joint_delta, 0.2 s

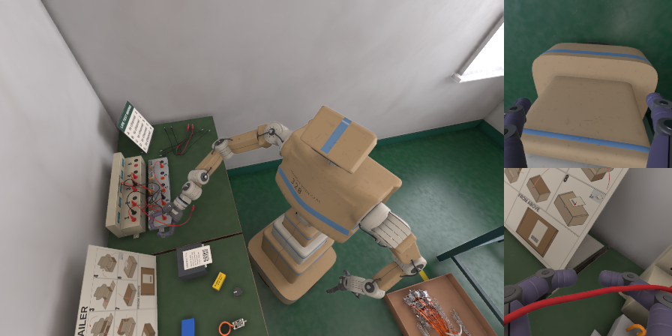R joints 47 44 -49 84 -11 -27 139, 665 -324 914, 92 14 -35, 24 -94 25, 21, tips 0 -19 130, 0 19 131. L joints -32 28 -7 85 -45 -37 -122, 26 314 502, -13 -23 -96, 99 7 -15, 126, tips 0 75 146, 0 -74 147. Torso joints 446. Base. Camera 593 226 1890, -39 -46 -80, -78 62 2

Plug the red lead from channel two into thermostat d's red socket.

R582411445485341621366500t500500500i500500500 L500500500499501501499500 B500500500
